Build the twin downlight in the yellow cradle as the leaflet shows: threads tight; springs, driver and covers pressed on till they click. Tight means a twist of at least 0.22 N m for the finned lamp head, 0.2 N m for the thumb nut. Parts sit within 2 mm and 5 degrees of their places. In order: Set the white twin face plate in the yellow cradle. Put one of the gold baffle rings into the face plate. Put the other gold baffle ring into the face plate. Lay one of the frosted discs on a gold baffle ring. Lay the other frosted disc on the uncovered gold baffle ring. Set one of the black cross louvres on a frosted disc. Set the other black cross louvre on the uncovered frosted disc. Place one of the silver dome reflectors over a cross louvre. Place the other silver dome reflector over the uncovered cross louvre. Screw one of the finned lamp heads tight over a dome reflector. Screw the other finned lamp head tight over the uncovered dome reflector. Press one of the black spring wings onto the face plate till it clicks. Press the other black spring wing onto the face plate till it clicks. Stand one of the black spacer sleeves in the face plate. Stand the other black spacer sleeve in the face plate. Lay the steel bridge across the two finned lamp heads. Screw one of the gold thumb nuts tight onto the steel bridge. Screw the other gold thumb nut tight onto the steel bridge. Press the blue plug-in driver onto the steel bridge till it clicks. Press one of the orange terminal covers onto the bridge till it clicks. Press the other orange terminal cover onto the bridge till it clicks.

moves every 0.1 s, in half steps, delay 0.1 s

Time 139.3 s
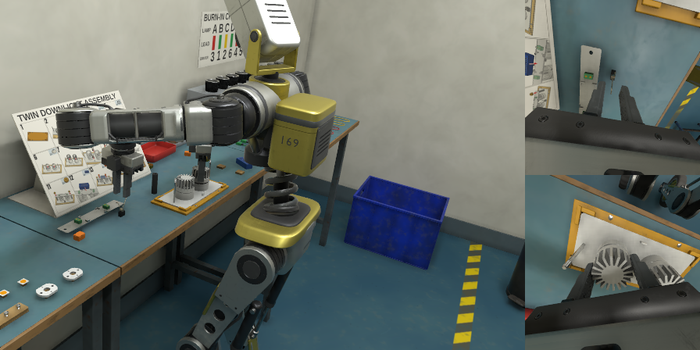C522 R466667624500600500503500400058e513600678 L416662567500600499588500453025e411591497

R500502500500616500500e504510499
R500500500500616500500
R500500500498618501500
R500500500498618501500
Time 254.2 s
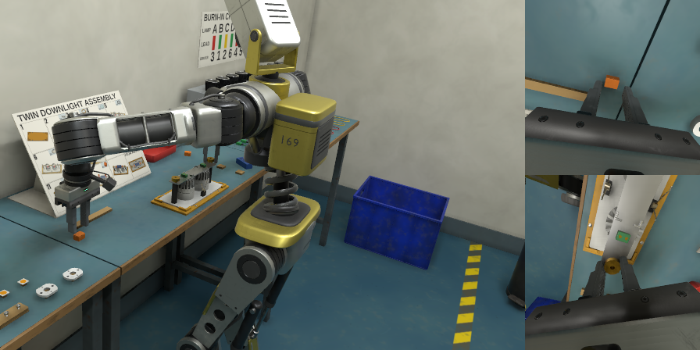C522 R472658637500600500400500501025e528594682 L398672530500600500462500407035e420587468

R500500500501618502500
R498500501501618502500e500500500
R498500501500618500500
R498500501500618500500
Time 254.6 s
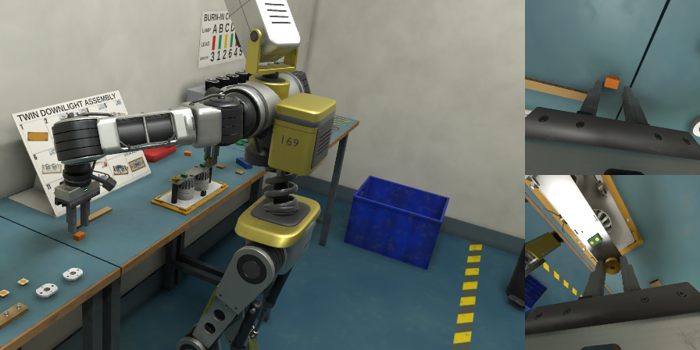C522 R472658637500600500438500578025e529595681 L398672530500600500462500407035e420587468

R500500500501618502500
R500500500501618502500
R500500500500618500500
R500500500500618500500e500502500
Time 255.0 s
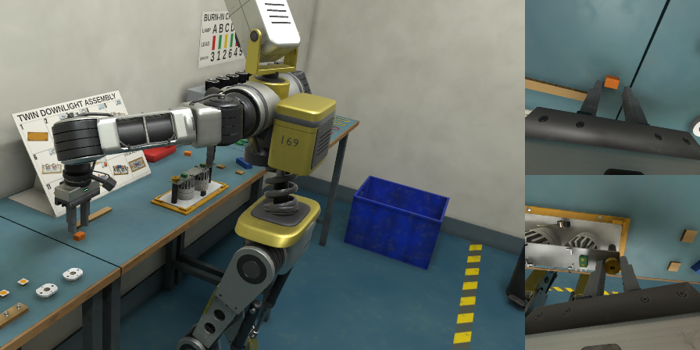C522 R472658637500600500511500599025e529597681 L398672530500600500462500407035e420587468

R500500500500618500500
R500500500500618500500
R500500500500618500500
R500500500500618500500
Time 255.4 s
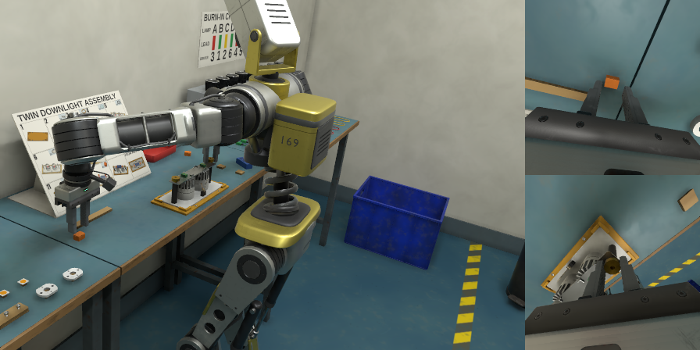C522 R472658637500600500589500545025e529598681 L398672530500600500462500407035e420587468

R500500500501618502500
R500500500501614502500e503500501
R500500500498594501500
R500500500498568501500
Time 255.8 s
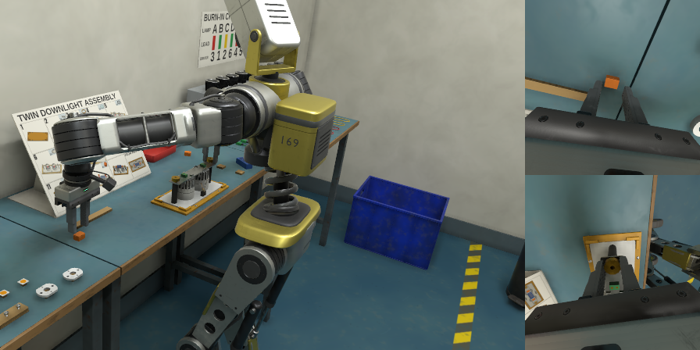C522 R472658637500600500593500462025e529600680 L398672530500600500462500407035e420587468

R500500500500536500500
R502500499500512500500
hold
hold
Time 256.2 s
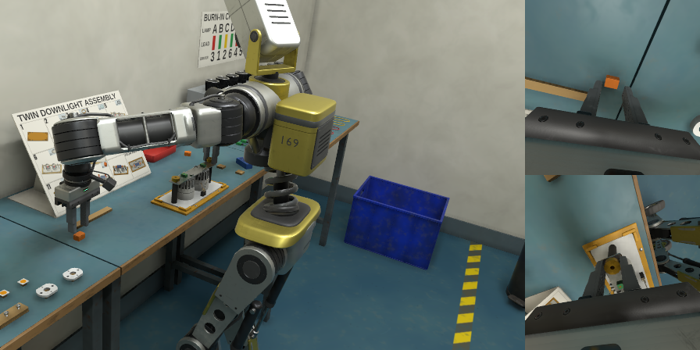C522 R472658637500600500581500442025e530600680 L398672530500600500462500407035e420587468

R500500500500500500515
R500500500500500500509
hold
hold
R500500500500496500500
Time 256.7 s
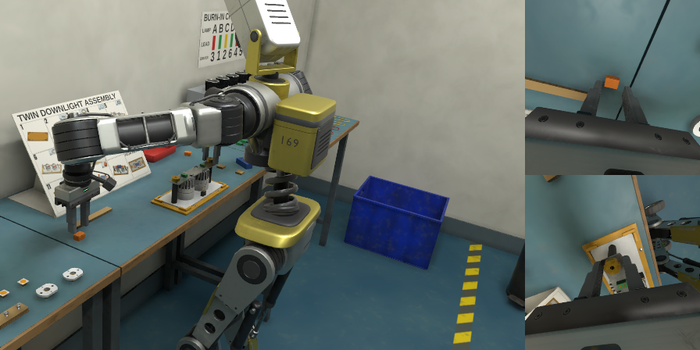C522 R472658637500600500581500441034e530600680 L398672530500600500462500407035e420587468

R500500500500474500500
R500500500500448500500
R500500500500420500500
R500500500500396500500
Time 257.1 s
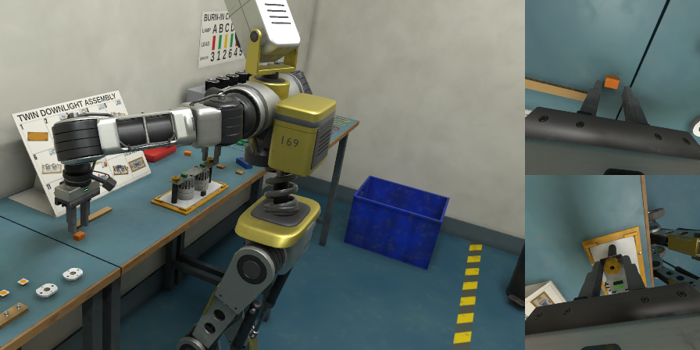C522 R472658637500600500591500459034e530600680 L398672530500600500462500407035e420587468

R501500502500384500500
R501500502500382500500
R500500500501382502500e496486501
R500500500503382501500
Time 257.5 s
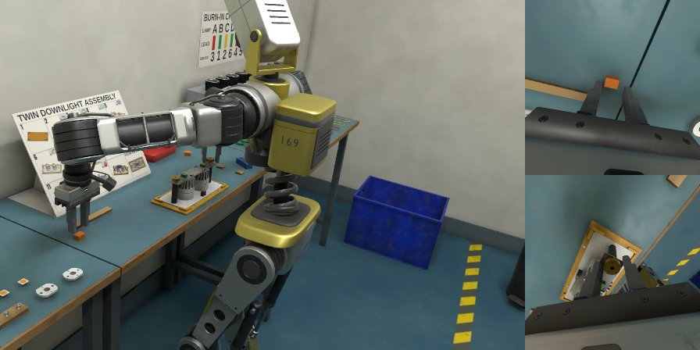C522 R472658637500600500592500539034e530599681 L398672530500600500462500407035e420587468

R500500500502384499500
R499500498499384498500
R500500500500382500500
R500500500500382500500
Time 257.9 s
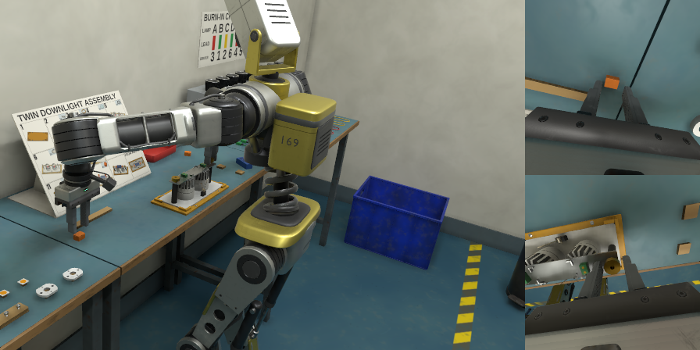C522 R472658637500600500528500596034e529597681 L398672530500600500462500407035e420587468

R500500500500382500500
R500500500500382500500
R500500500500382500500e499490503
R500500500500382500500
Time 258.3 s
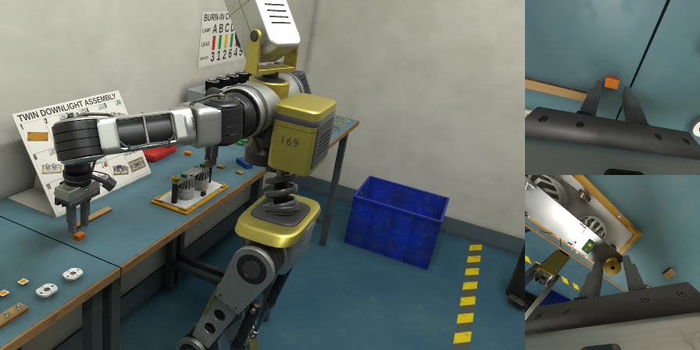C522 R472658637500600500443500582034e529596681 L398672530500600500462500407035e420587468

R500500500500384500500
R500500500500384500500
R500500500500382500500
R500500500502382499500e494488502
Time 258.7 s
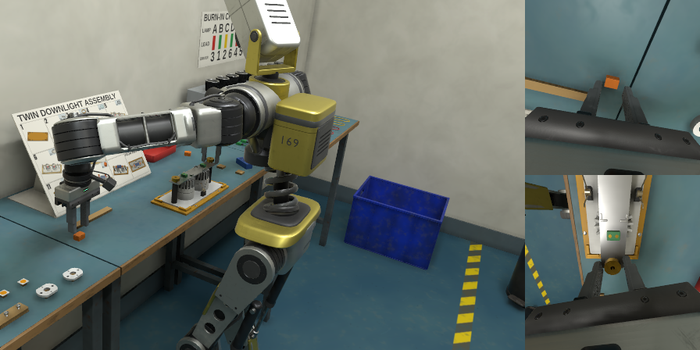C522 R472658637500600500402500520034e529595681 L398672530500600500462500407035e420587468

R500500500502382499500
R500500500500382500500
R500500500500384500500
R500500500500384500500
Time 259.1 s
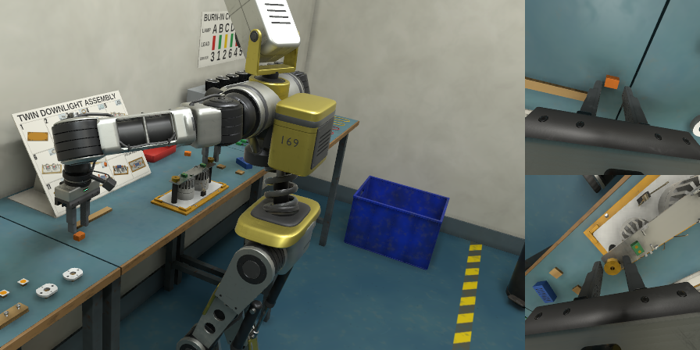C522 R472658637500600500431500428034e528593682 L398672530500600500462500407035e420587468

R500500500502382499500
R500500500502386499500
R500500500499406498500
R500500500499434498466
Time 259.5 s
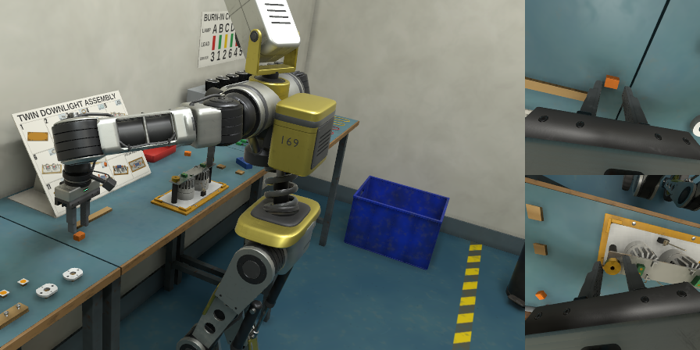C522 R472658637499600500511500401034e528592682 L398672530500600500462500407035e420587468

R500500500500464500500
hold
hold
R500500500500504500500
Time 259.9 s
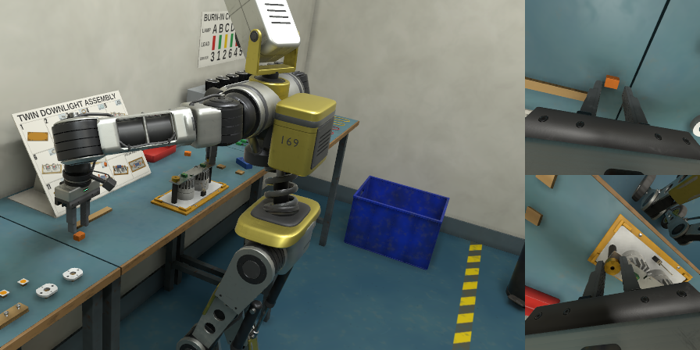C522 R472658637500600500541500409025e528592682 L398672530500600500462500407035e420587468

R500500500500524500500
R500500500500552500500e498494501
R500500500500582500500
R500500500500606500500
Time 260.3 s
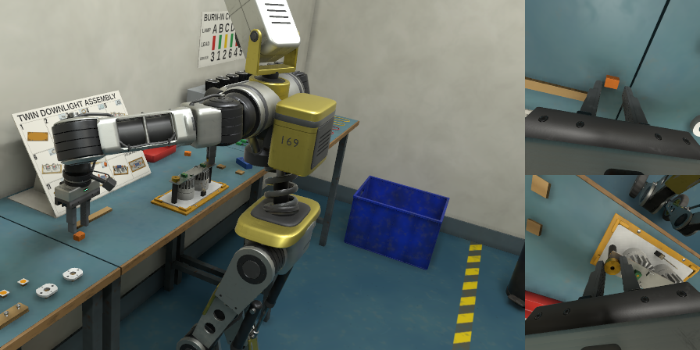C522 R472658637500600500523500403025e528592682 L398672530500600500462500407035e420587468

R500500500500616500500
R500500500500618500500
R500500500500618500500
R500500500500618500500
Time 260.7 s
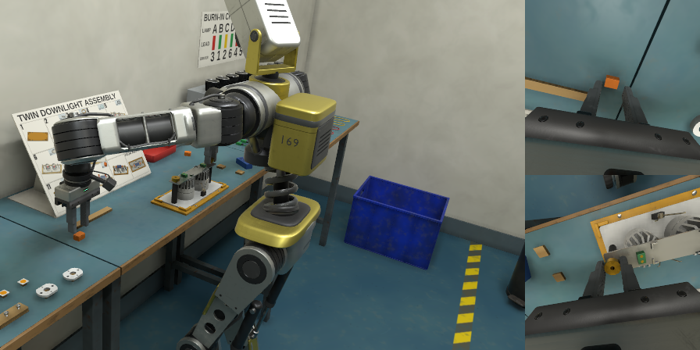C522 R472658637500600500443500418025e528593682 L398672530500600500462500407035e420587468

R500500500500618500500
R500500500500618500500e500500500
R500500500500618500500
R500500500500618500500
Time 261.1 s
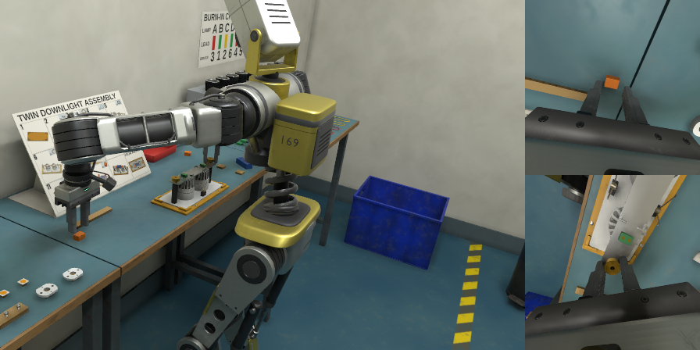C522 R472658637500600500400500492025e528594681 L398672530500600500462500407035e420587468

R500500500500618500500
R500500500500618500500
R500500500500618500500
R500500500500618500500
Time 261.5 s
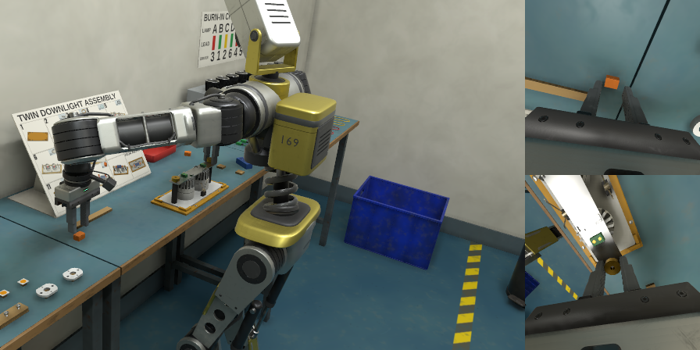C522 R472658637500600500431500572025e529596681 L398672530500600500462500407035e420587468

R500500500500616500500e503502501
R500500500500616500500
R500500500501618502500
R500500500501618502500
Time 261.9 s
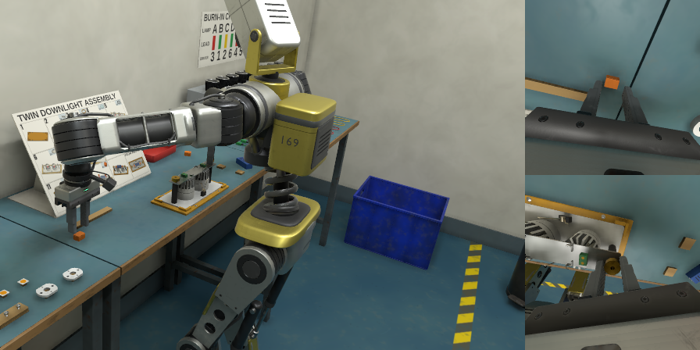C522 R472658637500600500512500599025e529597681 L398672530500600500462500407035e420587468

R500500500500618500500
R500500500498618501500e502502499
R500500500498618501500
R500500500500618500500
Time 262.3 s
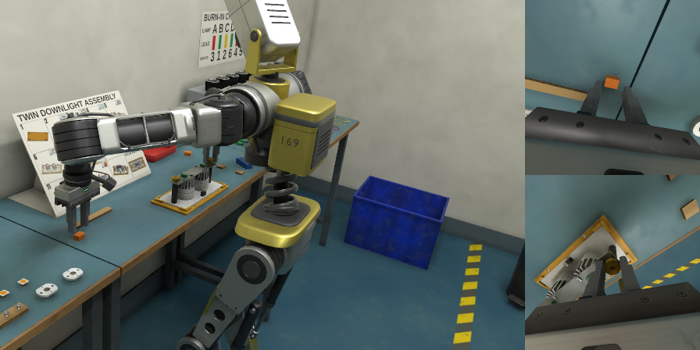C522 R472658637500600500585500553025e530598681 L398672530500600500462500407035e420587468

R500500500500618500500
R500500500500614500500
R500500500500594500500
R500500500498568501500e502498499
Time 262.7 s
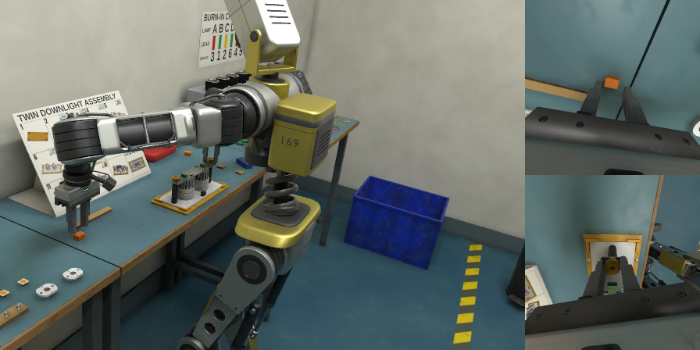C522 R472658637500600500595500469025e530600680 L398672530500600500462500407035e420587468

R500500500500536500500
R500500500500512500500
hold
hold
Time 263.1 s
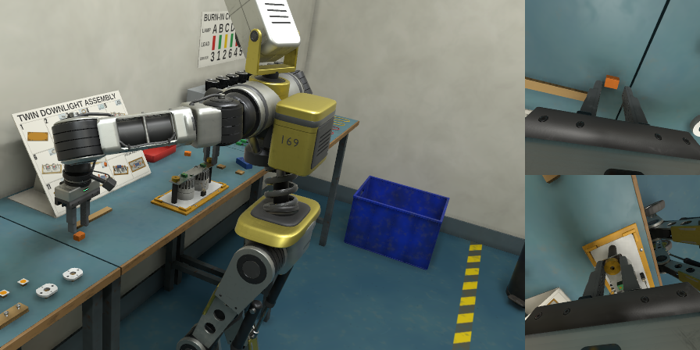C522 R472658637500600500581500441025e530600680 L398672530500600500462500407035e420587468

R500500500500500500514
R500500500500500500509
hold
hold
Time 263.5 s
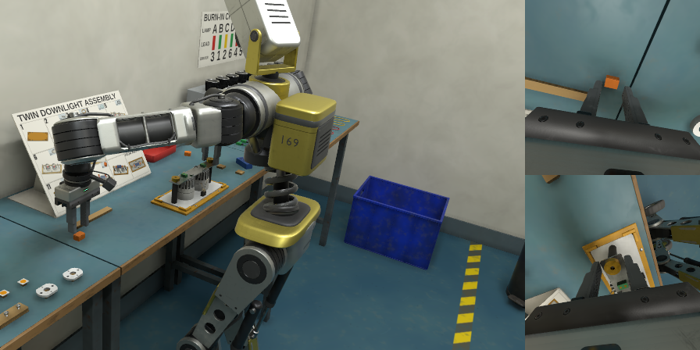C522 R472658637500600500580500441034e530600680 L398672530500600500462500407035e420587468

R500500500500486500500
R500500500500462500500
R500500500500434500500
R500500500500406500500
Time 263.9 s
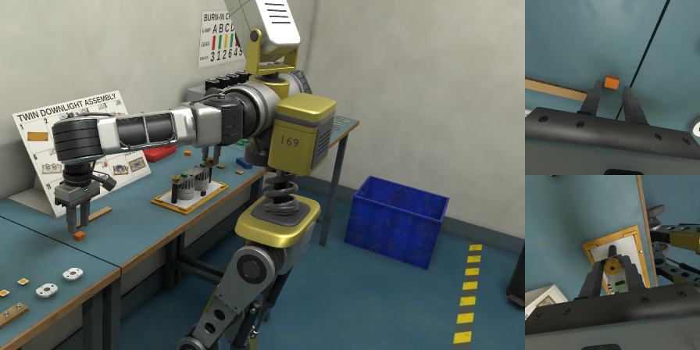C522 R472658637500600500588500452034e530600680 L398672530500600500462500407035e420587468

R500500500500388500500
R500500500500384500500
R500500500500382500500e497488503
R500500500500382500500
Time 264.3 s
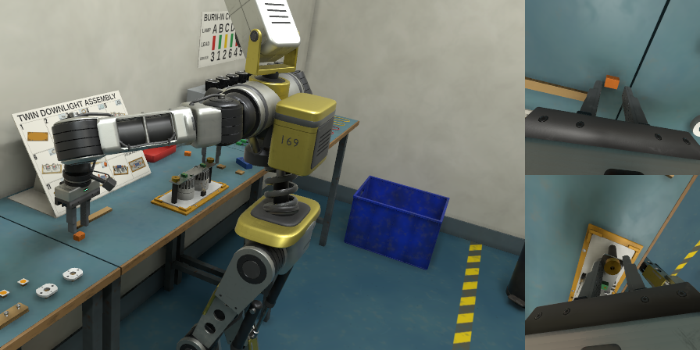C522 R472658637500600500596500527034e530599680 L398672530500600500462500407035e420587468

R500500500500382500500
R500500500500382500500
R500500500500384500500
R500500500500384500500
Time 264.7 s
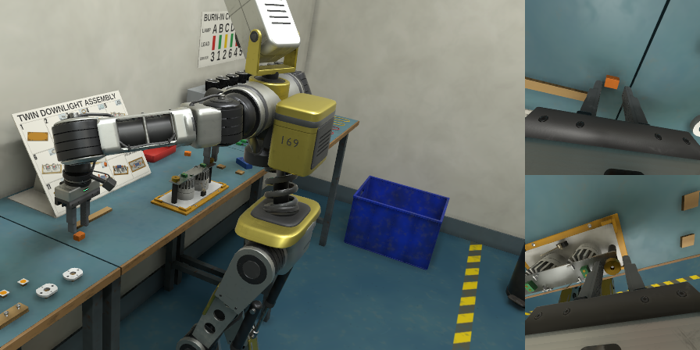C522 R472658637500600500539500592034e529597681 L398672530500600500462500407035e420587468

R500500500500382500500e499490503
R500500500500382500500
R500500500500382500500
R500500500500382500500
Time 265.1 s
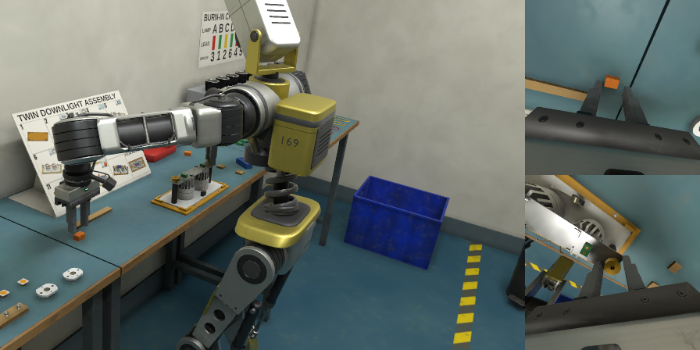C522 R472658637500600500454500589034e529596681 L398672530500600500462500407035e420587468

R500500500500382500500
R500500500500382500500e496488501
R500500500500384500500
R500500500500384500500
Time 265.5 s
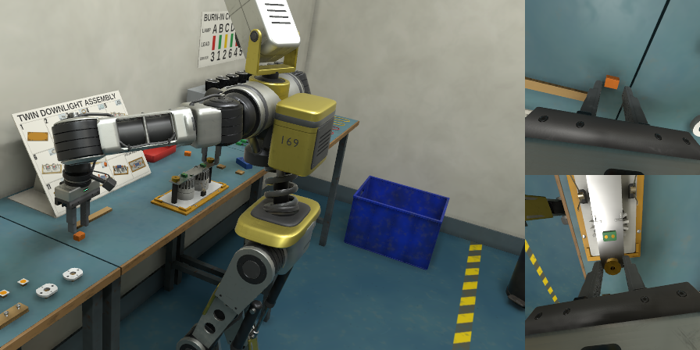C522 R472658637500600500402500520034e528594681 L398672530500600500462500407035e420587468

R500500500500382500500
R500500500500382500500
R500500500500382500500
R500500500502382499500
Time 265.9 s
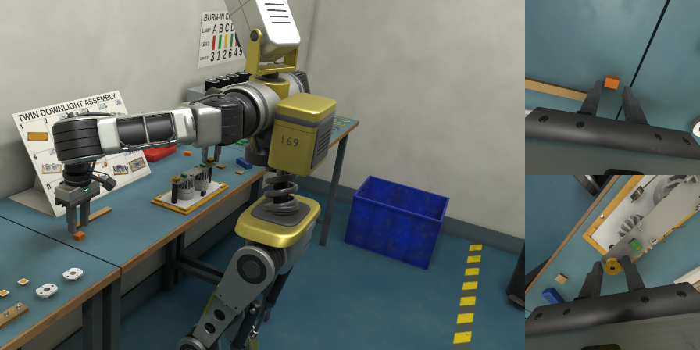C522 R472658637500600500422500437034e528593682 L398672530500600500462500407035e420587468

R500500500502382499500
R500500500500382500500e496488501
R500500500500396500500
R500500500500420500500
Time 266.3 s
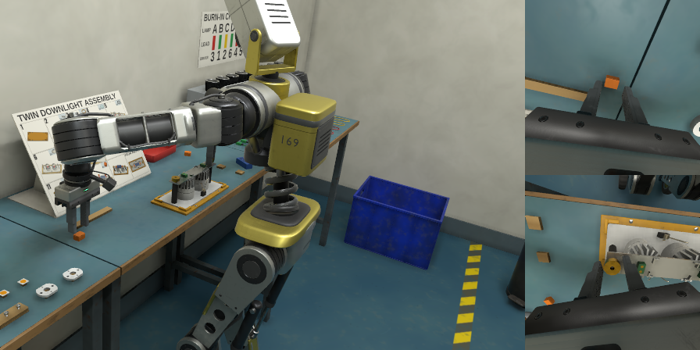C522 R472658637500600500500500400034e528592682 L398672530500600500462500407035e420587468

R500500500500450500466
R500500500500478500500
hold
hold
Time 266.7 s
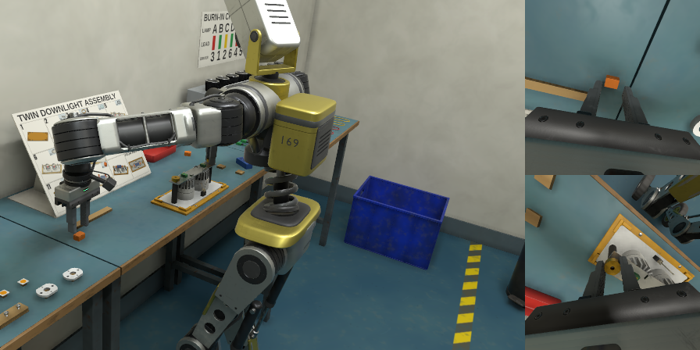C522 R472658637500600500540500408025e528591682 L398672530500600500462500407035e420587468

R500500500500514500500
R500500500500538500500
R500500500500566500500
R500500500500594500500
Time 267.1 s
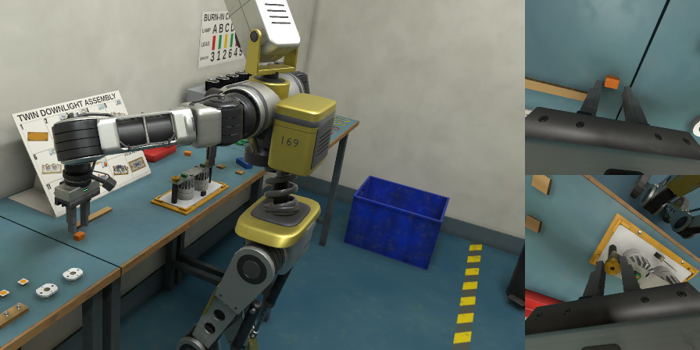C522 R472658637500600500528500404025e528592682 L398672530500600500462500407035e420587468

R500500500500612500500
R500500500500618500500
R500500500500618500500e500502500
R500500500500618500500
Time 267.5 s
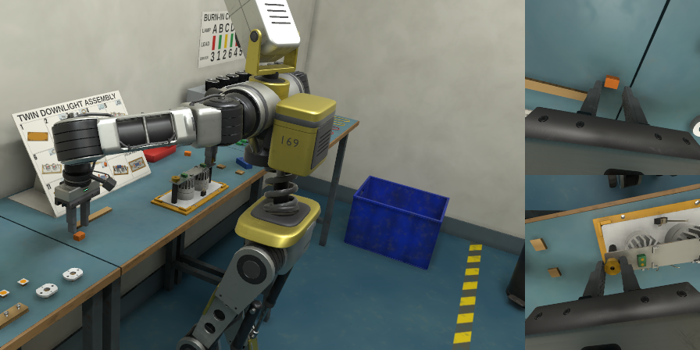C522 R472658637500600500452500412025e528593682 L398672530500600500462500407035e420587468

R500500500498618501500
R500500500498618501500
R500500500500618500500
R500500500500616500500e500500500
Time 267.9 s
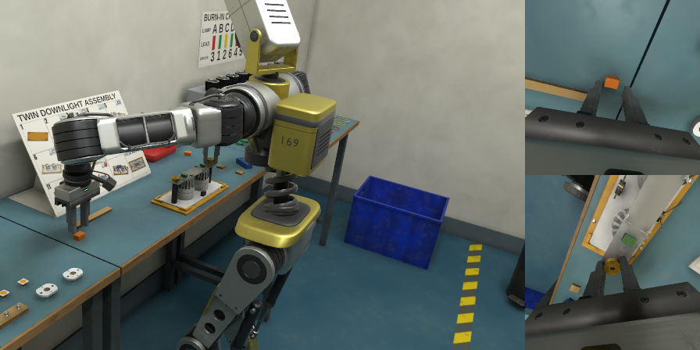C522 R472658637500600500402500482025e528594681 L398672530500600500462500407035e420587468

R500500500500616500500
R500500500500618500500
R500500500500618500500
R500500500500618500500
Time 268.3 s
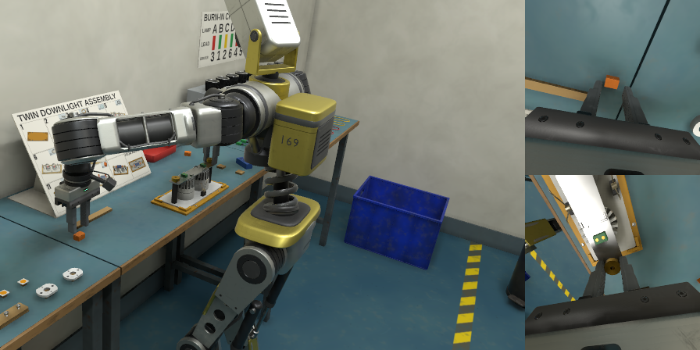C522 R472658637500600500424500565025e529595681 L398672530500600500462500407035e420587468

R500500500501618502500
R500500500501618502500
R500500500500618500500e500502500
R500500500500618500500
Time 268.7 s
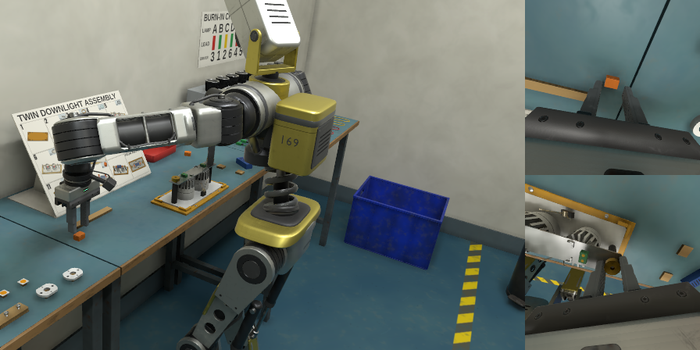C522 R472658637500600500502500600025e529597681 L398672530500600500462500407035e420587468

R500500500500618500500
R500500500500618500500
R500500500498618501500
R500500500498618501500
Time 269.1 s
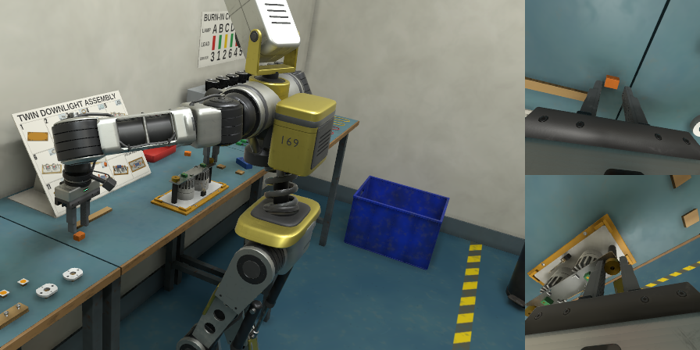C522 R472658637500600500579500562025e529598681 L398672530500600500462500407035e420587468

R500500500500618500500e503502501
R500500500500618500500
R500500500500604500500
R500500500500580500500
